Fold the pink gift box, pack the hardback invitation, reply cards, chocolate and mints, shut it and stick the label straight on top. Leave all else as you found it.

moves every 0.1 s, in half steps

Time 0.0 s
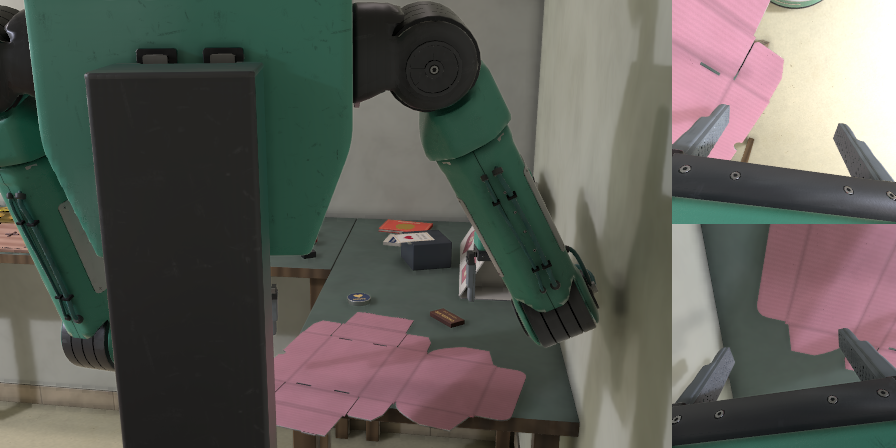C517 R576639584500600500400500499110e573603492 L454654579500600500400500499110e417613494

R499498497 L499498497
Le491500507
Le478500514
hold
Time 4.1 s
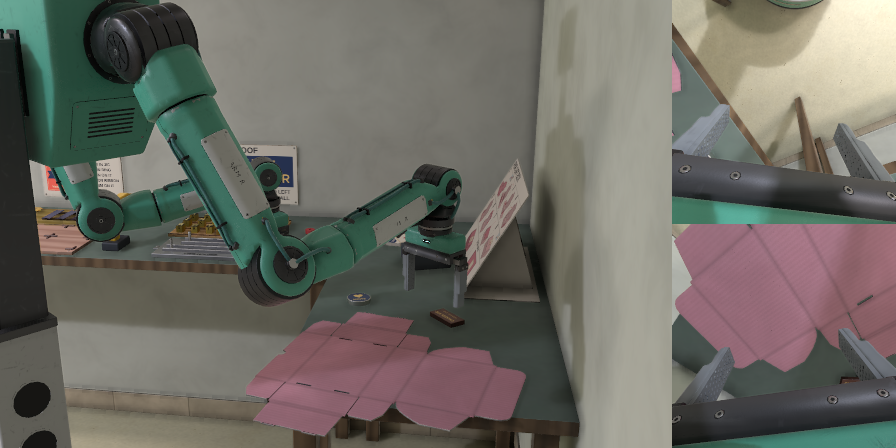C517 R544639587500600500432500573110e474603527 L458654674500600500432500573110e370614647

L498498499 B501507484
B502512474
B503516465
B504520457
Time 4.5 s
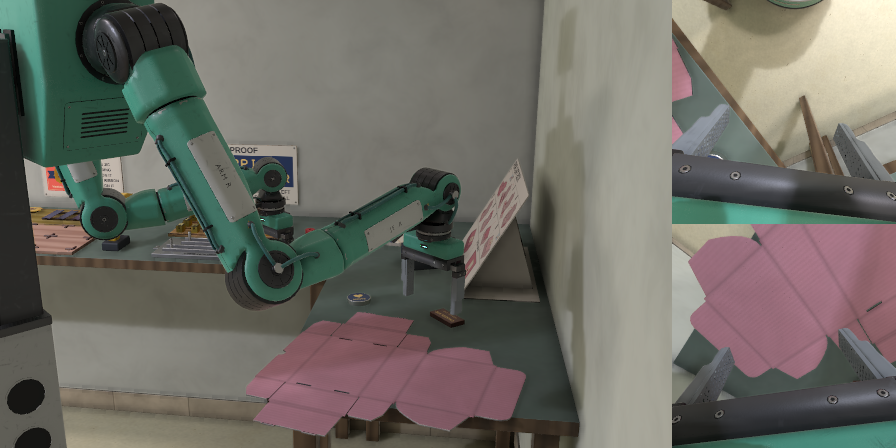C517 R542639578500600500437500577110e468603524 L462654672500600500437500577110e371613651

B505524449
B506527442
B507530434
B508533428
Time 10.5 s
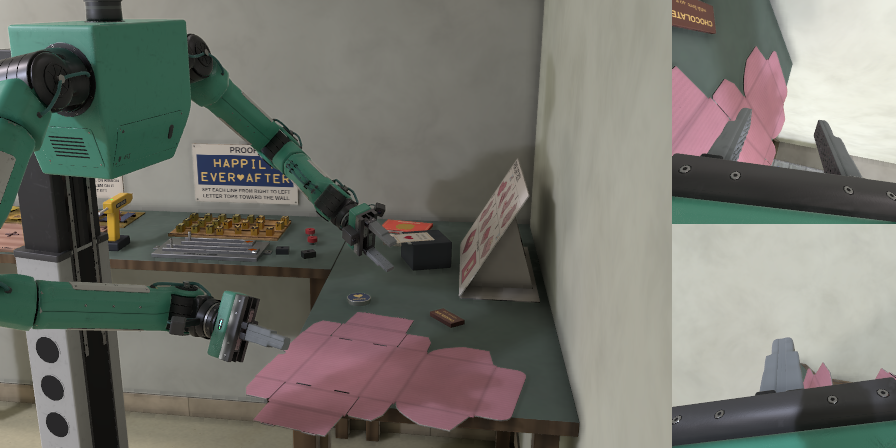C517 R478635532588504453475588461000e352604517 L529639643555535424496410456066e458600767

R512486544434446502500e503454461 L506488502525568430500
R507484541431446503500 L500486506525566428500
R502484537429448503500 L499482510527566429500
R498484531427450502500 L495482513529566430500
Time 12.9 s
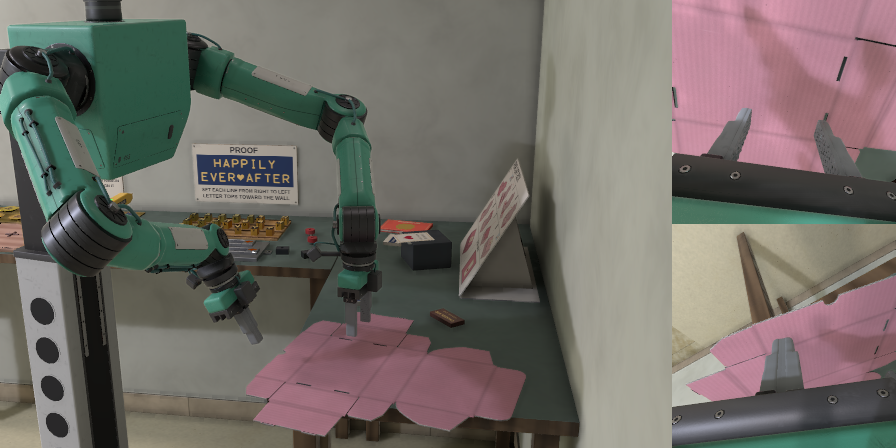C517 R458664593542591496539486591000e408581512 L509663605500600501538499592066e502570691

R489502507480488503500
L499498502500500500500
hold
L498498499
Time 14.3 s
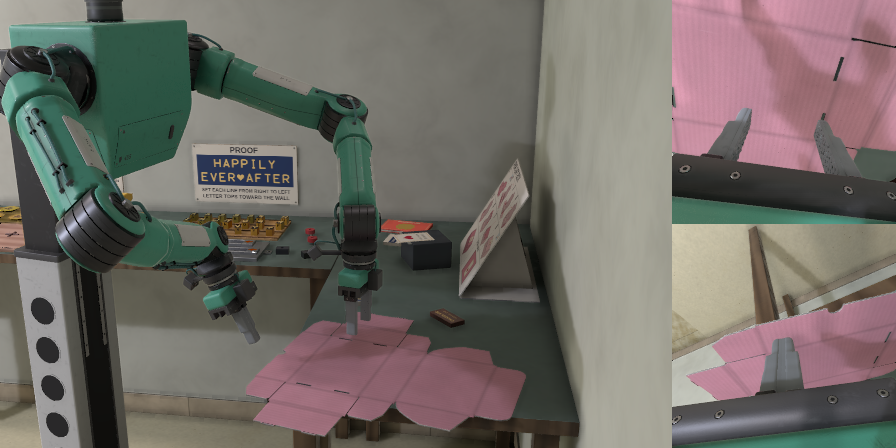C517 R457664593541591493538490592000e412581514 L509663606500600500538500592066e502570691

Re501506496 Le502508501
R499496502e502508494 Le504510501
Re502508494 Le504510501
Re502510494 Le505512504
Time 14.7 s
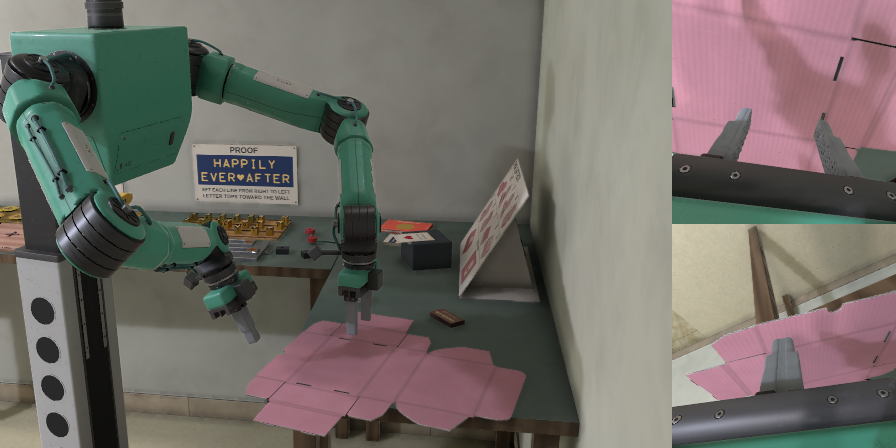C517 R458664593541591493538490592000e412583513 L510663606500600500538500592066e503571692

Re503514492 L497496501e505514504
Re505516493 Le505516504
Re505516493 Le507516505
Re505516493 Le507518505
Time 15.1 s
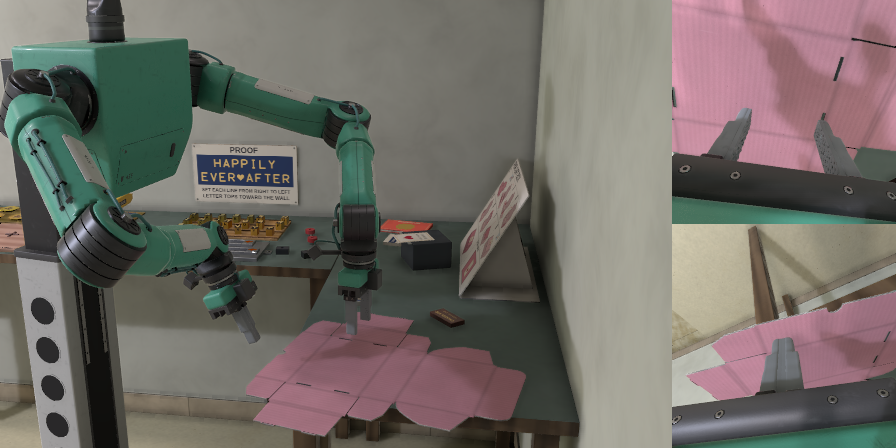C517 R457664594541591493538490592000e412586512 L509663606500600500538500592066e504574693

Re505518493 Le506520506
Re505518493 Le506520506
Re505520493 Le505522504
Re505518493 Le505520504
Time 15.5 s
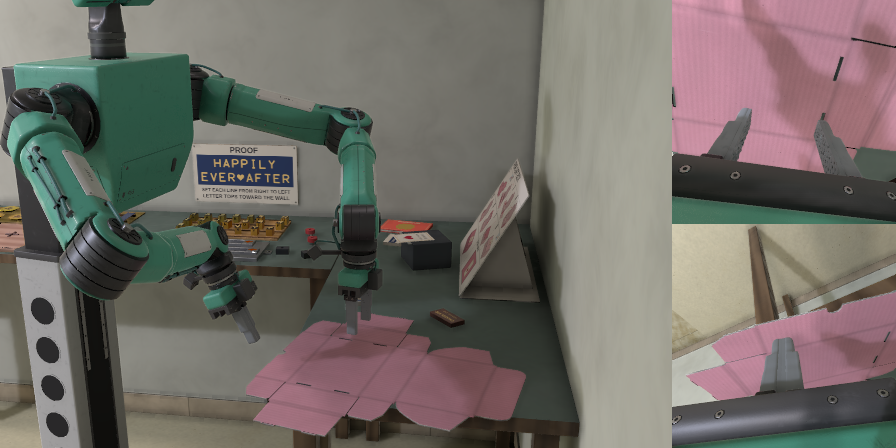C517 R457664594541591493538490592000e413590511 L510663606500600500538500592066e505578695

Re505518493 Le505520504
Re505518493 Le505520504
Re505518493 Le505522504
Re505518493 Le505522504
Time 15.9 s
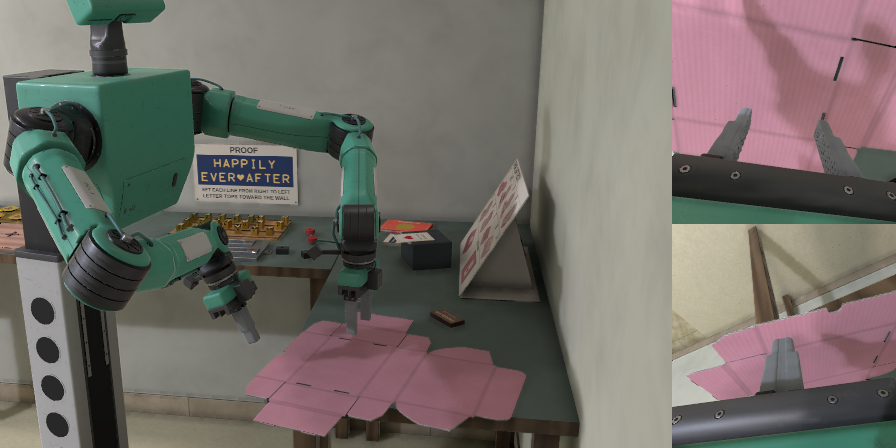C517 R457664594541591493538490592000e414594509 L510663606500600500538500592066e506582696

Re505520493 Le505522504
Re504520495 Le503522503
Re504516495 Le503522503
Re504516495 Le503520503
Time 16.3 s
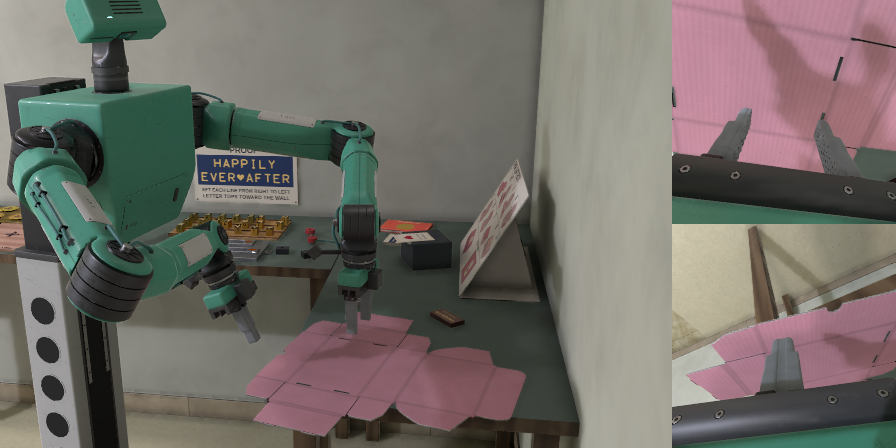C517 R457664594541591493538490592000e415598508 L510663606500600500538500592066e507586697

Re504518495 Le504520501
R500498500e504518495 Le503522503
Re504518495 Le503524503
Re504518495 L499500502e501524503
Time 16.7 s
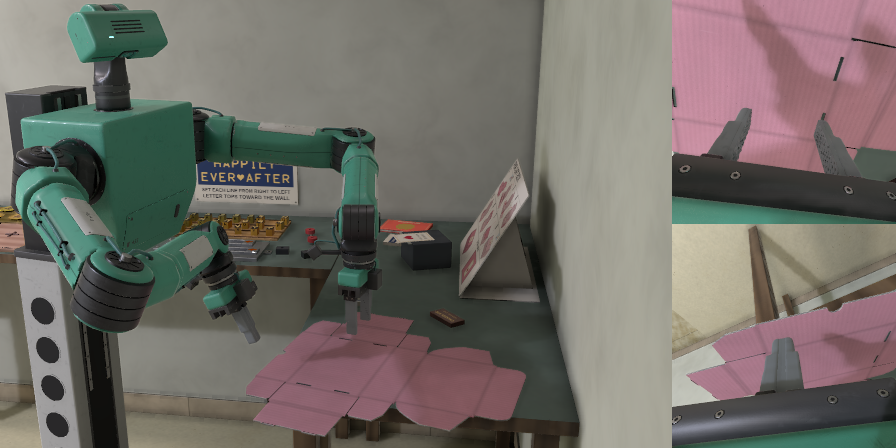C517 R457664593541591493538490592000e416602508 L509663606500600500538500592066e508590698

Re503516497 Le501522503
R499500502e503512497 Le502518501
R499500502e503510499 Le500514500
Re501510498 L497500503e500514500
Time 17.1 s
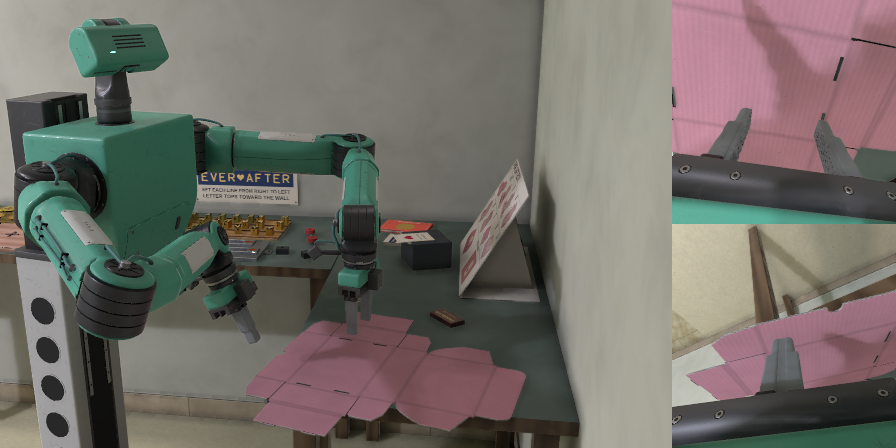C517 R457664593541591493538490592000e417605507 L510663606500600500538500593066e508594699

Re501508498 Le500512500
Re501508498 Le501510498
R499500502
hold
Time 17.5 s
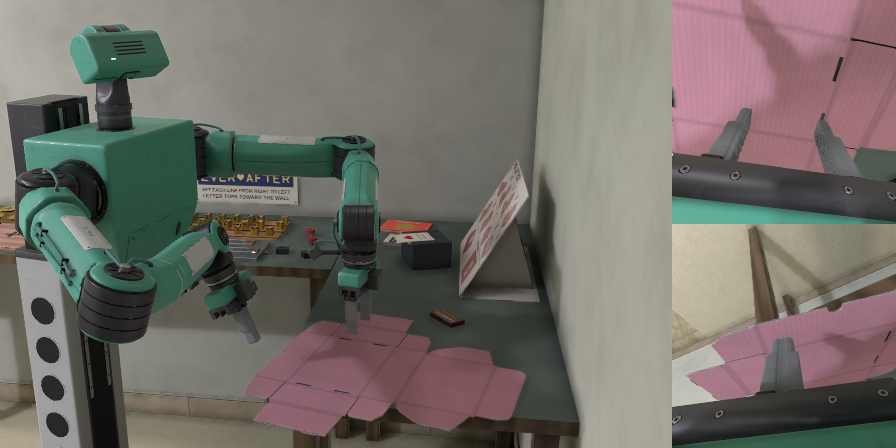C517 R458664593541591493538490592000e417606507 L510663606500600500538500592066e508595699

hold
hold
R495536509498502487500 L501524504
R490574516497504473500 L502548505498502499500
R493596514496504475500 L502564507
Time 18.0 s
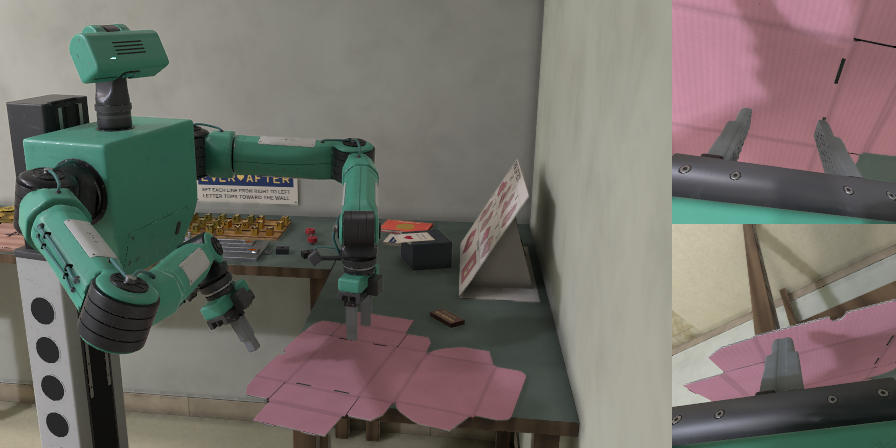C517 R457671595549587491538488592000e417613509 L510668607500600500538500592066e508598699

R502586505497502484500 L502558507
R504556501 L501548504
R503522499 L499538502
R515500495501500498500 L497530501
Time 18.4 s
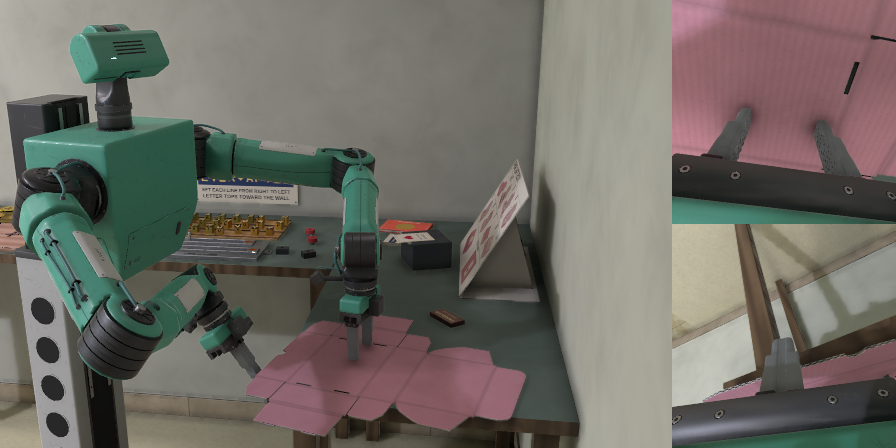C517 R458684595555583490538486591000e416622511 L510678607500600500539500592066e507603699

R527494488 L499526502
R527480488501500503500 L499526502
R520466492503500510500
R517452493507498517500 L499526504
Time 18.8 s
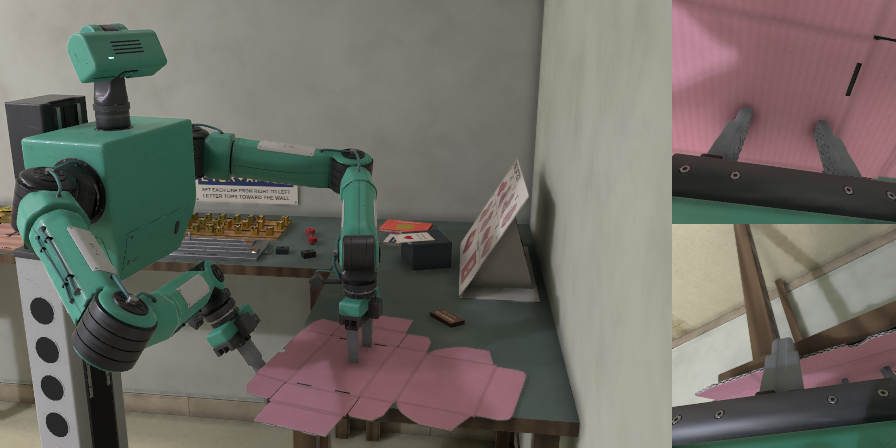C517 R461681593554584491538486591000e416618509 L510679607501600501539499592066e507603698

R522446493509496522500
R531444490510496525500
R541448487510496525500
R553456481511496523500
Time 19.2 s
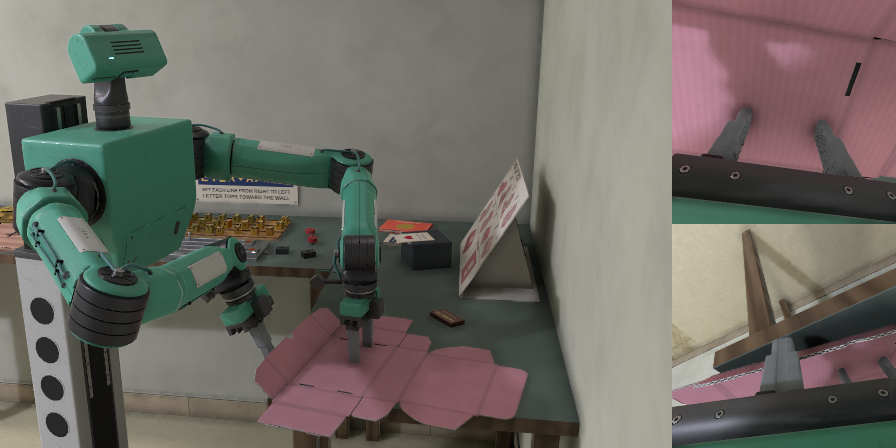C517 R466670591537593498538486591000e415606506 L511679607501600501538499593066e507603698

R564468476509496522500
R567486473508498520500
R564504476509498518500
R554522479507498517500
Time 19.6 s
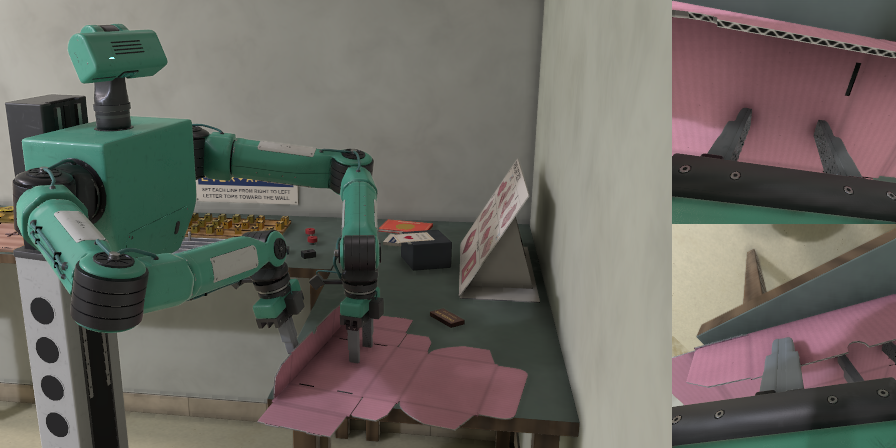C517 R478667586523597505539486591000e416602506 L511679607501600501538499593066e507603698

R546534482507496517500
R531540490506498513500
R517538493503498510500
R510532497
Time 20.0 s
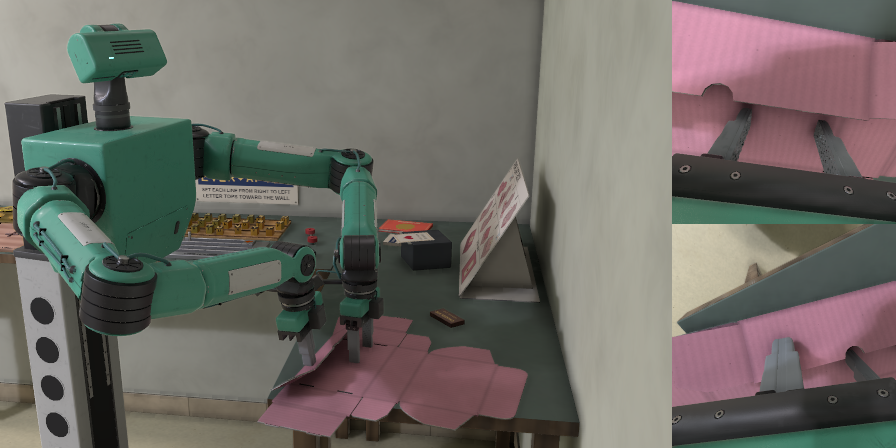C517 R485672584513599510538485591000e419604508 L511679607502600501538499593066e507603698

R505526498501500504500
R496506499
R486488497e494486494
R468472499498500499500
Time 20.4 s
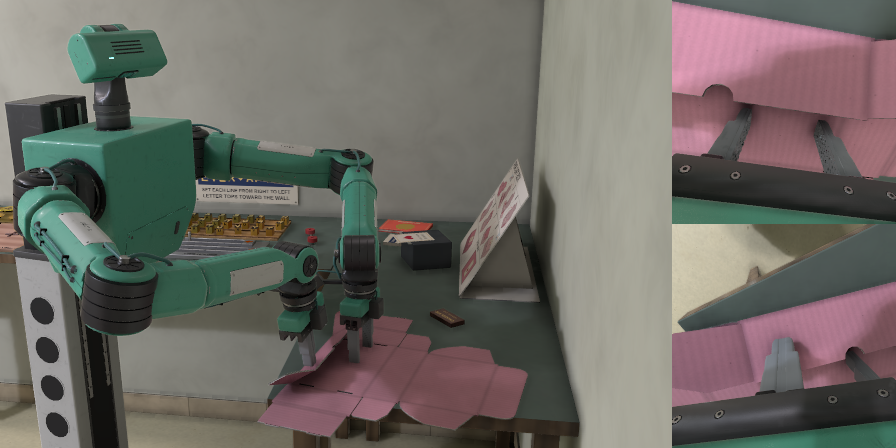C517 R484671584512599511538485591000e419603508 L511679607501600501538499592066e507603698

R449464499497502497500
R432472493498502495500
R424486486
R423500477501498504500
